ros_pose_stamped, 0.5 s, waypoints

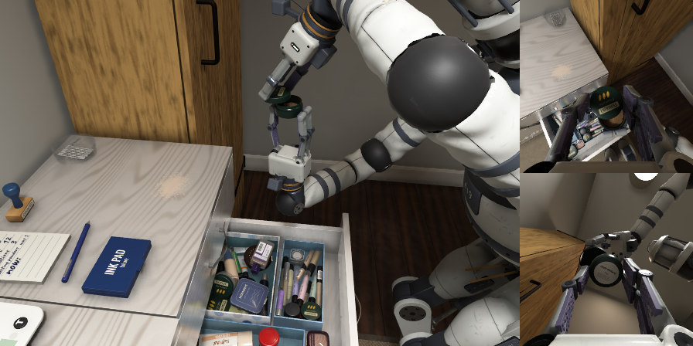R 436 -79 428, 6 3 100, -93 37 5, 54. L 462 -77 493, 44 -31 -84, -50 -87 6, 54. Camera 409 630 812, 10 -80 -60, -99 -12 1
right_pose: {position: {x: 0.4363, y: -0.0794, z: 0.4276}, orientation: {x: 0.006, y: 0.034, z: 0.561, w: 0.827}}
right_gripper: {position: 0.0535}
left_pose: {position: {x: 0.4620, y: -0.0773, z: 0.4931}, orientation: {x: 0.929, y: -0.240, z: 0.264, w: 0.100}}
left_gripper: {position: 0.0544}

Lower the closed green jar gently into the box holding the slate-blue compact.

right_pose: {position: {x: 0.4363, y: -0.0794, z: 0.4277}, orientation: {x: 0.006, y: 0.034, z: 0.560, w: 0.827}}
right_gripper: {position: 0.0417}
left_pose: {position: {x: 0.4381, y: -0.0763, z: 0.4919}, orientation: {x: 0.929, y: -0.240, z: 0.262, w: 0.099}}
left_gripper: {position: 0.0440}
